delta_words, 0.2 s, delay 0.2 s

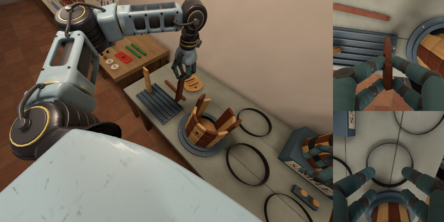R 454 386 25, 0 100 0, -63 0 -77, 35, tips 19 -26 131, 19 26 131, -19 26 131, -19 -26 131. L 73 356 398, -1 100 0, 74 1 -67, 4, tips 19 10 130, 19 -11 131, -19 -10 130, -19 11 130. Base. Head 32 59. Camera 628, 0 86 51, 100 0 0

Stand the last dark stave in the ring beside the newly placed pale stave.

R right 0 tipaway 0 open 1t500500500i500500500m500500500r500500500 L right 116 down 1 near 29 cw 35 close 4t500483491i500528483m500525486r500475486 B500500500
